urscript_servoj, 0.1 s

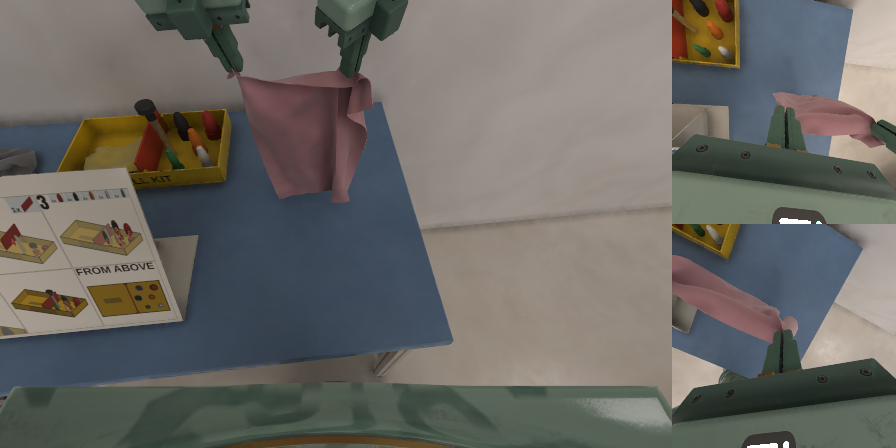R joints 114 16 -100 84 -107 89 -4, 530 -21 354, 27 13 -95, 70 -70 10, 2. L joints 125 33 -114 96 126 -80 -100, 531 144 360, 31 -11 -95, -4 -99 10, 2. Torso joints 419. Base. Head 0 57. Camera 110 0 593, 54 0 -84, 0 -100 0
servoj([1.9964, 0.2829, -1.7496, 1.4748, -1.8741, 1.5525, -0.0714]) # right
rq_move(251) # right
servoj([2.1859, 0.5754, -1.9927, 1.6833, 2.1956, -1.3878, -1.7375]) # left
rq_move(251) # left
set_torso([0.419])
set_base([0.000, 0.000, 0.0000])
set_head([-0.0014, 0.9984])

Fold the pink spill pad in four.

servoj([1.9624, 0.2987, -1.7599, 1.4914, -1.8854, 1.5242, -0.0701]) # right
rq_move(254) # right
servoj([2.1531, 0.5674, -1.9996, 1.6998, 2.1506, -1.3559, -1.7113]) # left
rq_move(248) # left
set_base([0.000, 0.000, 0.0001])
